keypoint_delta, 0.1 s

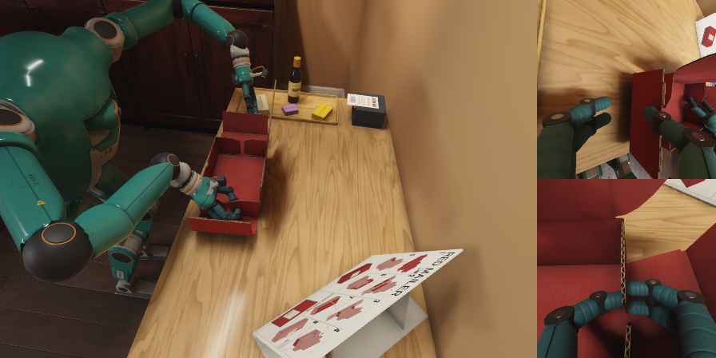R -68 696 515, 71 71 -3, -5 1 -100, 0, tips 0 -8 128, 12 7 131, -12 7 129. L -42 629 903, 22 77 -60, -7 -60 -79, 40, tips 0 30 146, 12 -27 146, -12 -27 146. Base. Camera 1499, 2 73 68, 100 -3 0

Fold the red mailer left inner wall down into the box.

R498511500504496502504496493t500512492i500487493m500491494 L500527492500486489500497492t500500500i500499500m500499500
